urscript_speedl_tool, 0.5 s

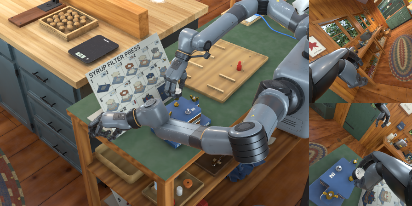R 61 1112 1374, 1 100 0, -65 1 -76, 35, tips 17 21 123, 26 73 124, 6 72 124, -14 42 56. L -202 1025 1042, -46 89 2, 89 46 -8, 40, tips 17 -18 124, 26 -75 125, 6 -75 124, -13 -40 66. Base. Camera 1294, -2 65 76, 100 3 0

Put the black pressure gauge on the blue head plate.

speedl(in_tool([0.002, 0.000, 0.021, 0.00, 0.00, 0.00]), a=5) # right
rq_move(201) # right
set_thumb([0.000, 0.000, 0.000]) # right
set_index([0.000, 0.000, 0.000]) # right
set_middle([0.000, 0.000, 0.000]) # right
set_ring([0.000, 0.000, 0.000]) # right
speedl(in_tool([0.000, 0.000, 0.000, 0.00, 0.00, 0.00]), a=5) # left
rq_move(148) # left
set_thumb([0.000, 0.000, 0.000]) # left
set_index([0.000, 0.000, 0.000]) # left
set_middle([0.000, 0.000, 0.000]) # left
set_ring([0.000, 0.000, 0.000]) # left
set_base([0.000, 0.000, 0.000])
